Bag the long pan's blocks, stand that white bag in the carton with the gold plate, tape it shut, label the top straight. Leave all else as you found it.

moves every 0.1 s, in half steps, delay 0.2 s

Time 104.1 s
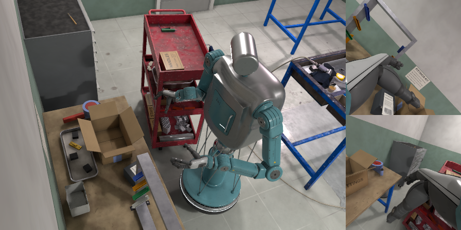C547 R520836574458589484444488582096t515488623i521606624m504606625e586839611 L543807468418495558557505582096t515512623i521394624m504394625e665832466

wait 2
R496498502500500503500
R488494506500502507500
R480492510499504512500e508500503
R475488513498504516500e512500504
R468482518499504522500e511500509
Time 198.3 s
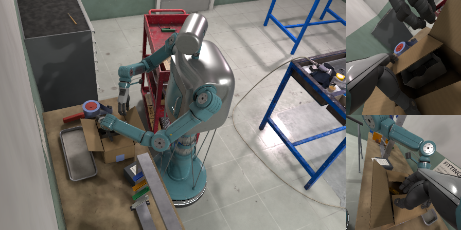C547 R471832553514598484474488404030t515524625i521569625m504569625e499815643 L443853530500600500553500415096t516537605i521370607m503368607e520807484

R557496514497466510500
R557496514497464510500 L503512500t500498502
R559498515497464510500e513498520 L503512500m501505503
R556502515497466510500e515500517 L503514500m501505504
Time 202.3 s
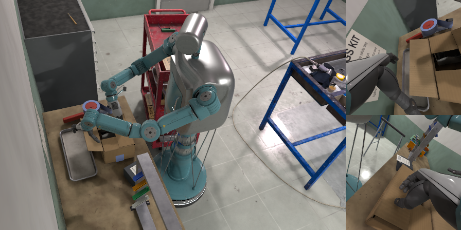C547 R462848546514599501529497404029t515525624i521569625m504569625e485808626 L425831500517598488581479445096t516537606i521371607m504370608e505785481

Rt500497501
hold
Rm500503501 L498502499
hold
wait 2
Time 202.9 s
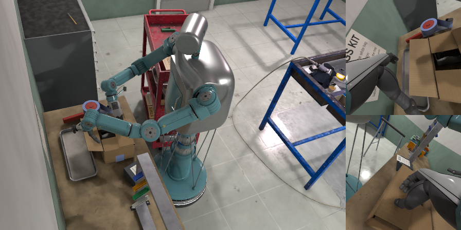C547 R462848546514599501529497404030t515524624i521569625m504569625e485808626 L425831499517598488581479445096t516537606i521371607m504370608e505785481

Lt500499501i500501501
Lt500495506i500506507m500503504
Lt502488511i500512512m500511510
Lt500482513i500518514m500514512
Lt501482511i500518511m500516511
Lt501487507i500513506
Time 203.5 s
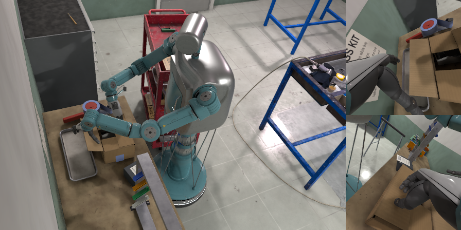C547 R462848546514599501529497404030t515524624i521569625m504569625e485808626 L425831499517598488581479445096t517529614i521378616m504376615e505785481

Lt500493503m500510505
Lt498497501
Rm501503501
L497508500
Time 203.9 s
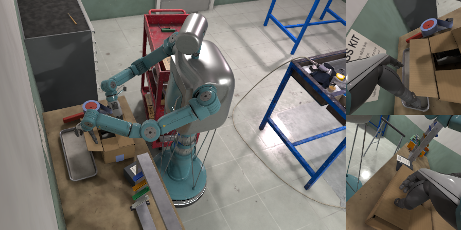C547 R462848546514599501529497404030t515524624i521569625m504569625e485808626 L425831500517598488581479445096t517513623i521397625m504391624e505785481

L497522500
L497540500
Rm500503501 L497558500
L502558504
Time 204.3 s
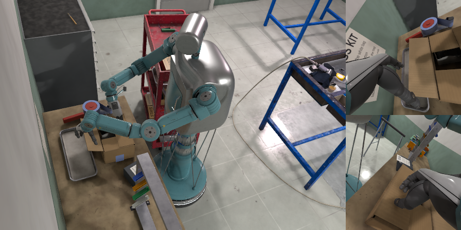C547 R462848546514599501529497404030t515525624i521569625m505570625e485808626 L425836499517598488581479445096t515512623i521398625m504394625e505786482

Rm499503501 L512542507502502501500
Rt500496500 L520516507504502505500
L524494505506500509500
L530482508507500510500i501497499
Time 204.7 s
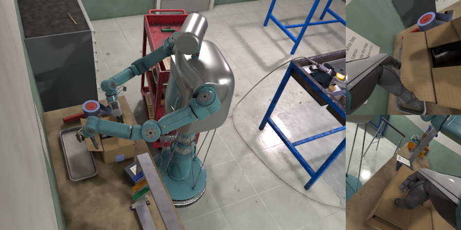C547 R462848546514599501529497404030t515524624i521569625m504570625e485808626 L427844501515598489581481444096t515512623i520397625m504394625e508791482

L535476510510500513500i502497499
L545470514509502512500i503498499
L552462517507502508500
Rt500502500i500497499m499500500 L559468522501502508500i504499500
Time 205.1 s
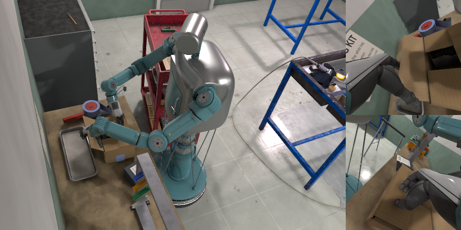C547 R462848546514599501529496404031t515524624i521569625m504569625e485808626 L433838503505600496583493444096t515512623i519394624m504394625e517799474

Rt501508499i500494499m500498500 L565482524496502512500i503499500
Rt501513497i500491498m500496499 L569496525493502512500
Rm500495499 L568508527496502509500
Rt499494501i500506501m500501501 L563522526
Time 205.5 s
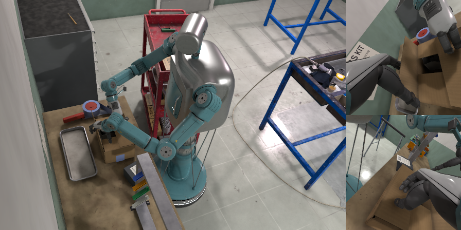C547 R462848546514599501529496404025t516527624i521565625m504569625e485808626 L444833507498600494583499444096t515512623i522393624m504394625e526805470

L556534523
L547544518
Rm500503502 L535548514i501502501
Rt500495501 L524546508i500503501
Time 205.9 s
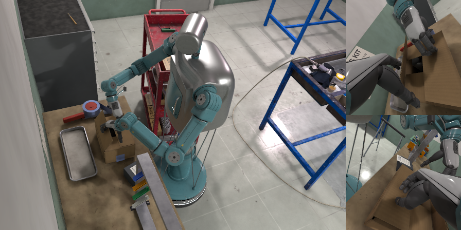C547 R462848546514599500529496404024t515528623i521568625m504568624e485808626 L457838512494600493583501444096t515512623i522392623m504394625e537811467

Rt500494502m500504502 L516542505
L509530502
Rt500494501m500505502 L503518500i501504502
hold
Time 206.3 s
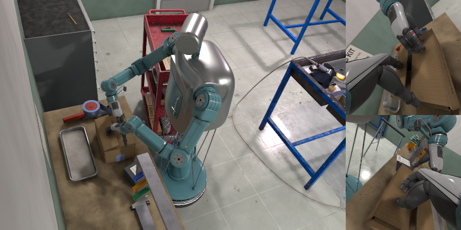C547 R462848546514599500529496404027t515527624i521569625m504568625e485808626 L462846514494600494583501444096t515512623i521392623m504393625e544815468

Rt500493501
hold
Rt500493501 Li500502501m501501500
R503504502t500489501i500504500m500509501 L500500497t500497501i500505501m501505500
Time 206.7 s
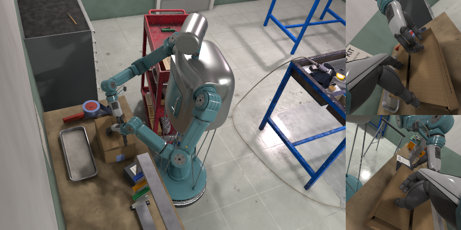C547 R462848546514599500529496404028t515526624i521569625m504568625e485808626 L462847514494600494583502444096t515512623i522395624m504393625e545815468

R503490502t500485500i500507500m500514501 L501486496t500496501
R502472501t500486500m500513500 L502466491t500496501i500506501m500505500
R502444501t500495500m499510500 L503440487t500495501i500506501m500505500
R500426503t500503500 L505422486i500504501m500501500
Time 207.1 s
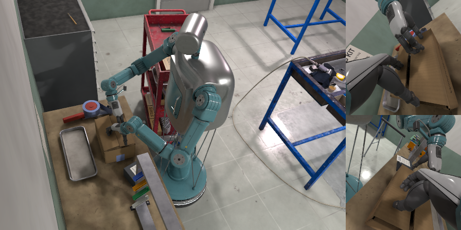C547 R462846547514599501529497404046t515514625i521574625m504577626e485808626 L462845513494600494583501444096t515509624i521397625m504397625e544815467

R494420508500506500500t500506500m499501500 L516416492501504498500t500485502i500510502m500504500
R483428519500512497500m500495500 L533426503504510498500t501472501i499519502m500509500
R468452536500524497500m501493500 L563456520510518497500t501465499i499523501m500512500
R455476549500532497500m501494500 L586486536514526498500t500511498i500493498m500499500
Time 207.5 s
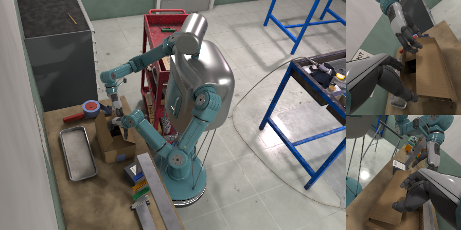C547 R461829548514599500525496403049t515516625i521576625m503583626e480803629 L466827512495600495581501441071t515493626i521410627m504404625e540810462

R453492555500536497500 L598502543517530498500
R450496555501536498500 L597512541518528496500
R450496555501536498500t500501500 L588532537518528496500
R450496555500538497500 L574544529515526497500
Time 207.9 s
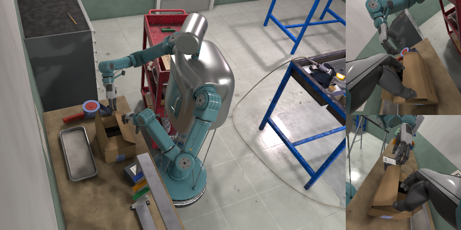C547 R452826558516599496502496400045t515517625i521576625m504577626e481802636 L483825519496600505569507428078t515498625i521406626m504404625e549811459

R450496555500538497500 L551540519511518499500
R450496555501536498500 L531528512507510500500
R451496553501534498500 L514514505
R458496546500530497500 L503504502501502498500
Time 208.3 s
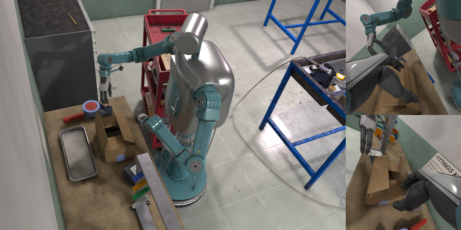C547 R441825570516598492475496403044t515517625i521576625m504577626e484801645 L497833525499599516557514419085t515503624i521403625m504403625e563813457

R469498534501522498500
R481498521501514498500
R493498510500508500500
hold
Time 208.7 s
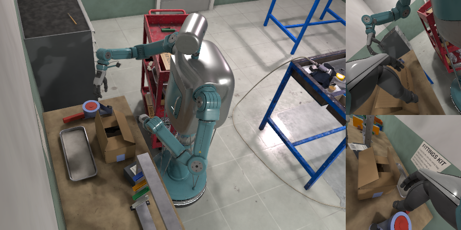C547 R433824578516598490456498410044t515517625i521576625m504577626e485799650 L498834526499599517556514418085t515503624i521403625m504403625e565813457

hold
hold
B504497507
B511491523
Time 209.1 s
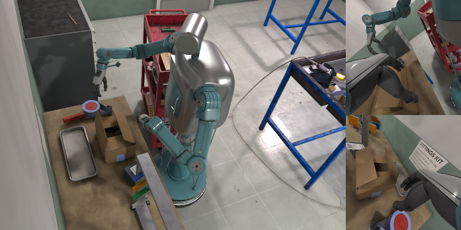C547 R433824579516598489454497411044t515517625i521576625m504577626e485799651 L498834526499599517556514418085t515503624i521403625m504403625e565813457

B520484540
R494504501 L496502499 B526480551
B528479554
B524481548
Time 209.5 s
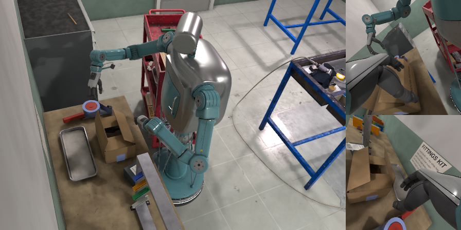C547 R425824570516598490462497407044t515517625i521576625m504577626e475799648 L495834523498599516563514424085t515503624i521403625m504403625e566813459

B517487534
B507494515
hold
hold
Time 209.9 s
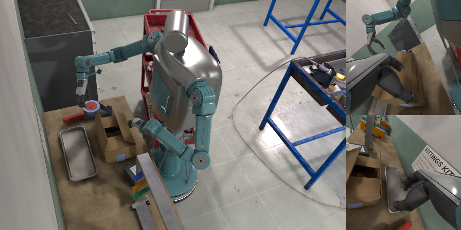C547 R414824557518598493475498403044t515517625i521576625m504577626e451799639 L489834518496599516572514432085t515503624i521403625m504403625e569813465

hold
hold
hold
hold
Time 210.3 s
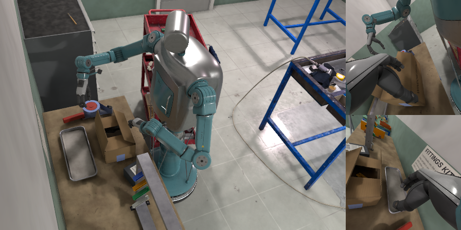C547 R414824557517598493474497403044t515517625i521576625m504577626e451799638 L490834518496599516572514432085t515503624i521403625m504403625e569813465

R499502502500506500500
R495508504500512500500
R492512507500522500500
R491516508498532499500
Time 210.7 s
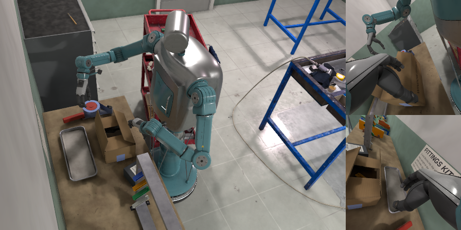C547 R414824557517598492471497404044t515517625i521576625m504577626e451799639 L490834518496599516572514432085t515503624i521403625m504403625e569813465

R488520509498536499500
R487522510500538500500
R487522510500538500500
R487520510500538500500
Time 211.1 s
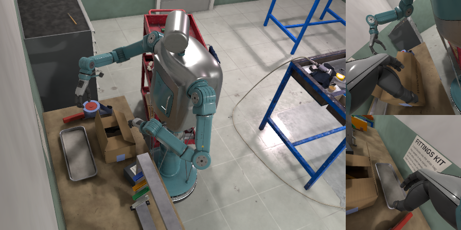C547 R412828559516598488450497413044t515517625i521576625m504577626e454801642 L490834518496599516572514432085t515503624i521403625m504403625e569813465

R487520510500538500500
R487522510500538500500
R488522509500538500500
R488520509500538500500
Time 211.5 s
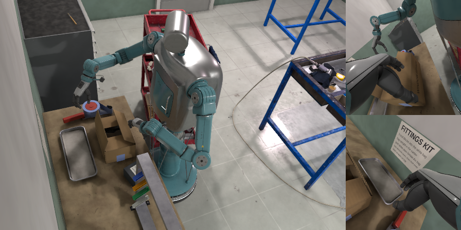C547 R409832561512598484428497431044t515517625i521576625m504577626e458805644 L490834518496599516572514432085t515503624i521403625m504403625e569813465

R488520509500538500500
R488522509498538499500
R488522509498538499500
R487522510500538500500
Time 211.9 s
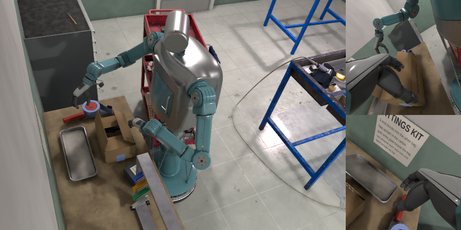C547 R406837563507598481411497454044t515517625i521576625m504577626e462809643 L490834518496599516572514432085t515503624i521403625m504403625e569813465

R487520510500538500500
R488522509501536498500
R488522509501536498500
R488522509500538500500
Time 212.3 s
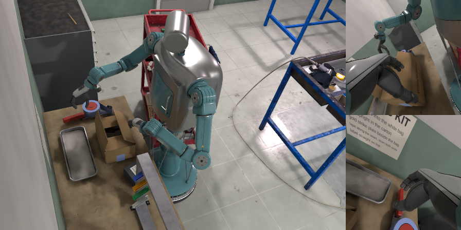C547 R403841565502598479402498481044t515517625i521576625m504577626e466813639 L490834518496599516572514432085t515503624i521403625m504403625e569813465

R488520509500538500500
R488520509500538500500
R487520507500538500500
R488522509500538500500
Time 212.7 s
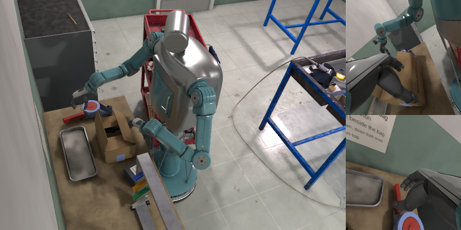C547 R400846567497598479400499509044t515517625i521576625m504577626e469817633 L490834518496599516572514432085t515503624i521403625m504403625e569813465

R488520509500538500500
R488520509500538500500
R487522507501538498500
R487522507501538498500
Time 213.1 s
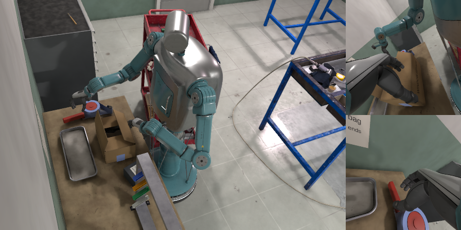C547 R397850569491598480407499537044t515517625i521576625m504577626e471820625 L490834518496599516572514432085t515503624i521403625m504403625e569813465

R487520507500538500500
R488520509500538500500e492494468
R490522507500538500500e480486477
R487520507500536500500e478484476
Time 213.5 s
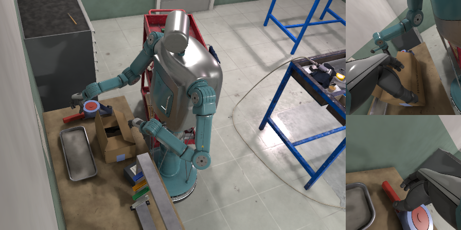C547 R394855570487598483421500562044t515517625i521576625m504577626e471820616 L490834518496599516572514432085t515503624i521403625m504403625e569813465

R487520507500536500500e484488468
R490518507501534498500
R491514506500526500500
R495508504500516500500
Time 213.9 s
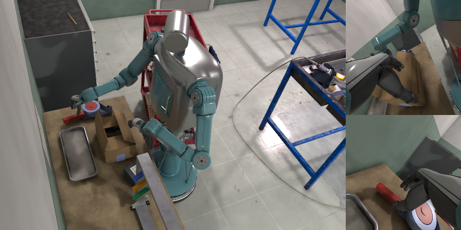C547 R392860572483598488441500581044t515517625i521576625m504577626e468817610 L490834518496599516572514432085t515503624i521403625m504403625e569813465

R499504502500508500500
hold
hold
hold
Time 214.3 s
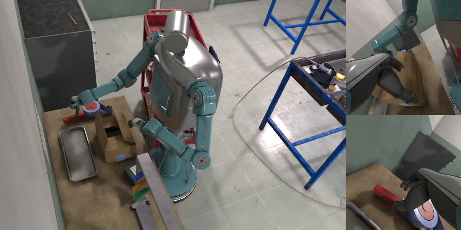C547 R391861573482598489450500587044t515517625i521576625m504577626e466816605 L490834518496599516572514432085t515503624i521403625m504403625e569813465

R497512500t500505500i500495500m500495500
R496524499
R495536496t500503500i500499500m500499500
R495544496t500508498i500496499m500497499
R495542496t500503500i500498500m500498500
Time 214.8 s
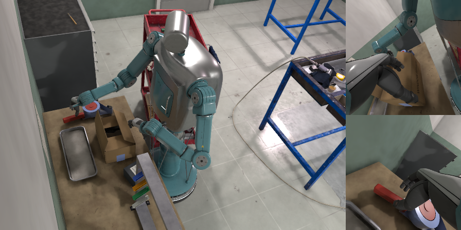C547 R390864573482598490450500587037t515521625i521573625m504573626e466816605 L490834518496599516572514432085t515503624i521403625m504403625e569813465

R495534496t500507498i500495499m500496499
R497526498t500497500i500501500m499500500
R498520499m500501500
Ri500502501
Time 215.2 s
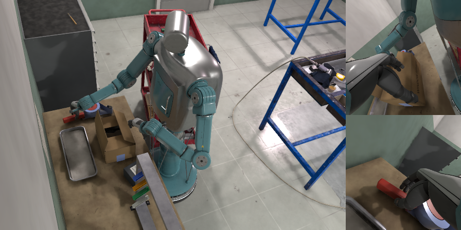C547 R389872572482598490450500587029t515526624i521570625m504570625e466815602 L490834518496599516572514432085t515503624i521403625m504403625e569813465

R500502500t500498501
hold
hold
Rt500503500i500497500m500498500
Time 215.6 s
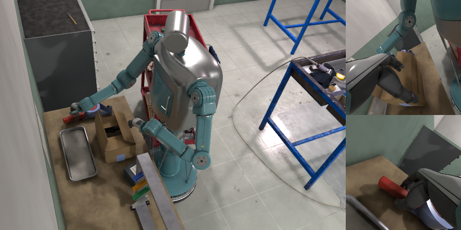C547 R389875572482598489450500587034t515522624i521571626m504571625e466814601 L490834518496599516572514432085t515503624i521403625m504403625e569813465

Rt500506500i500495500m500495500
Ri500494500
Rt500505500i500494500m500495500
Rt500505500i500494500m500495500
Rt500504500i500494500m500495500
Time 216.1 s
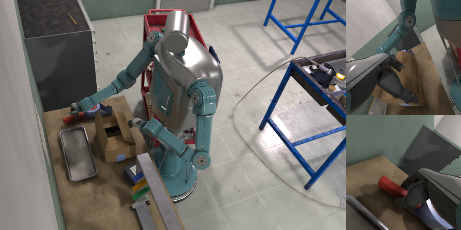C547 R389875572482598489450500587024t515528624i521566626m504567625e466814601 L490834518496599516572514432085t515503624i521403625m504403625e569813465

Rt500499500i500499500m500495500
R500502500t500507498i500495498m500499499
Rt501518494i499489496m500497498
Rt503528490i499484494m500494497
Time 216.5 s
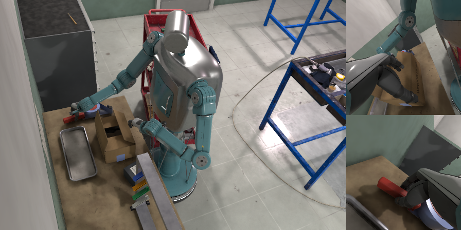C547 R389875572482598489450500587020t515528625i521562626m504562626e466814601 L490834518496599516572514432085t515503624i521403625m504403625e569813465

Rt503528489i499482493m500492497
hold
hold
R500486500
R500470500
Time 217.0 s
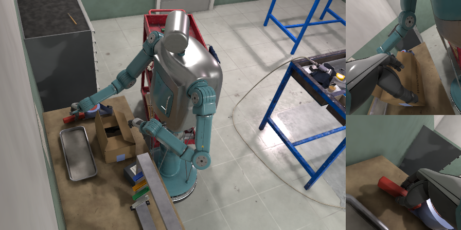C547 R389875572482598490450500587016t515531624i522562625m504562625e466814601 L490834518496599516572514432085t515503624i521403625m504403625e569813465

R499450502497494500500
R499436502497488500500
R499422502494478501500e496506548
R503414500492470501500t502525490i498480492m500490495e492502560
